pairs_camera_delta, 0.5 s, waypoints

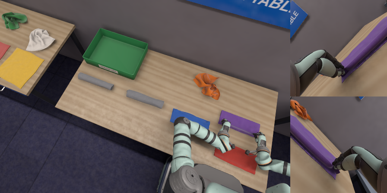R 733 257 1069, 19 -14 97, 33 -92 -19, 0, tips 11 37 105, 20 41 105, 2 44 107. L 537 180 1097, 19 -13 97, -33 92 19, 0, tips 12 -30 105, 17 -42 105, 2 -42 106. Base. Camera 1122, 0 -34 -94

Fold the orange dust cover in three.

R: position x=-1 y=+2 z=+1 rotation rx=+0.4 ry=+0.3 rz=-0.1 grip=+27 thumb thumb_x=+2 thumb_y=-17 thumb_z=-1 index index_x=-3 index_y=+18 index_z=+0 middle middle_x=+2 middle_y=+14 middle_z=-2 | L: position x=-1 y=+2 z=-1 rotation rx=+0.0 ry=+0.3 rz=-0.1 grip=+26 thumb thumb_x=+1 thumb_y=+10 thumb_z=-1 index index_x=+0 index_y=-16 index_z=+0 middle middle_x=+1 middle_y=-18 middle_z=-1 | base forward=+0 left=+0 turn_left=+0.0
